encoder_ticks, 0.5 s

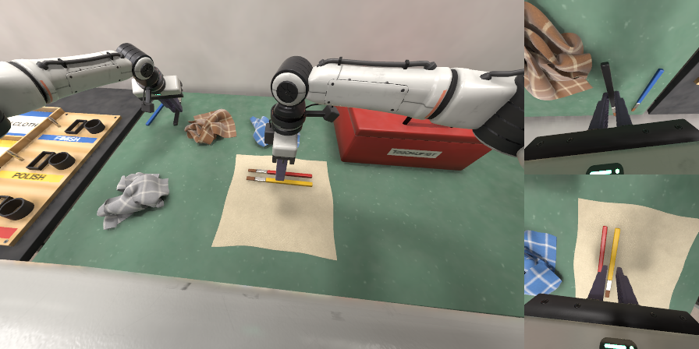R joints 91 14 -96 89 91 -85 -14, 453 -13 852, 1 0 -100, -100 2 -1, 21. L joints 90 40 -105 58 77 -51 41, 718 393 849, 51 13 -85, -25 97 0, 14. Torso joints 312. Base. Head 6 54. Camera 143 7 1270, 58 6 -81, 10 -99 0
3081,2206,960,3061,3078,1085,1891,21,3076,2504,848,2710,2928,1466,2519,14,312,0,0,2048,2114,2667

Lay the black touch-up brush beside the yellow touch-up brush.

3109,2292,984,3152,3098,1054,1890,31,3125,2560,856,2828,2917,1423,2526,7,313,0,0,2048,2114,2667
